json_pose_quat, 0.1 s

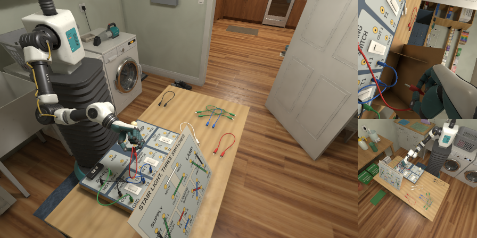R 562 -518 197, 44 -77 -47, 87 49 0, 0, tips 20 36 106, 19 57 107, 7 45 63, -11 43 55, -23 42 51. Base. Camera 800 -980 830, -10 73 -67, 99 16 3
{"arm": {"position": [0.562, -0.518, 0.197], "rotation": [0.445, 0.431, 0.741, -0.259], "gripper": 0.000, "thumb": [0.020, 0.036, 0.106], "index": [0.019, 0.057, 0.107], "middle": [0.007, 0.045, 0.063], "ring": [-0.011, 0.043, 0.055], "little": [-0.023, 0.042, 0.051]}, "base": [0.000, 0.000, 0.000]}

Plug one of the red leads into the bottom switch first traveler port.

{"arm": {"position": [0.561, -0.534, 0.159], "rotation": [0.446, 0.430, 0.741, -0.259], "thumb": [0.020, 0.045, 0.101], "index": [0.021, 0.047, 0.101], "middle": [0.007, 0.045, 0.062], "ring": [-0.010, 0.044, 0.055], "little": [-0.021, 0.041, 0.051]}}
